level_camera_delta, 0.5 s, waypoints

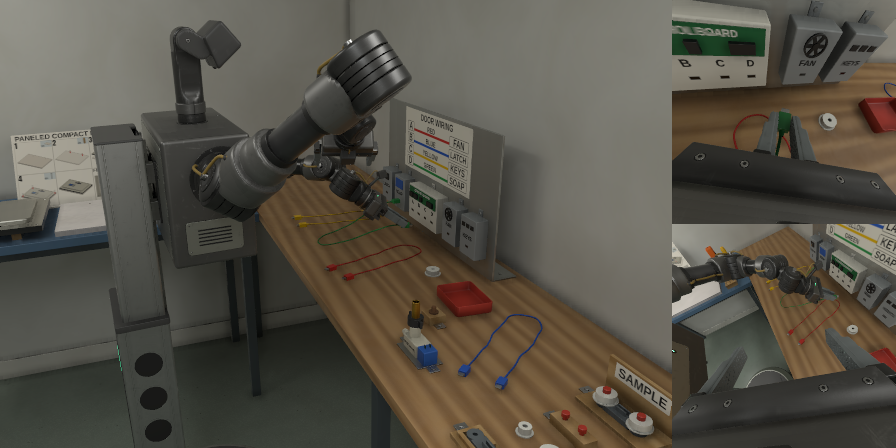R 10 359 1390, -9 61 79, 100 5 8, 110. L 187 635 1715, 82 57 -4, -4 -1 -100, 17. Base. Camera 1568, -1 35 94, 100 2 0

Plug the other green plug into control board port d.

R500500500 L535509539501460500483 B500500500
